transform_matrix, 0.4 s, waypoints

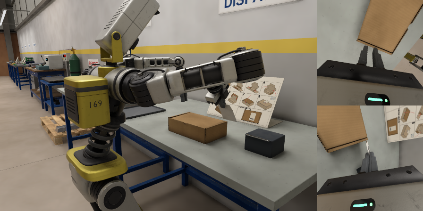R 502 -163 182, 66 16 -74, 74 3 67, 0. L 523 121 161, 4 -17 -98, -97 -23 0, 15. Base. Camera -353 -831 431, 58 78 -23, 80 -60 -2
right matrix: -0.129 0.744 0.656 0.502 0.986 0.028 0.162 -0.163 0.103 0.668 -0.737 0.182; gripper: 0.000
left matrix: 0.223 -0.974 0.038 0.523 -0.959 -0.226 -0.170 0.121 0.174 0.002 -0.985 0.161; gripper: 0.015
base: 0.000 0.000 0.000

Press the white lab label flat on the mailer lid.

right matrix: -0.139 0.743 0.655 0.489 0.985 0.033 0.171 -0.009 0.105 0.669 -0.736 0.175
left matrix: 0.225 -0.974 0.038 0.523 -0.959 -0.228 -0.169 0.121 0.173 0.002 -0.985 0.162
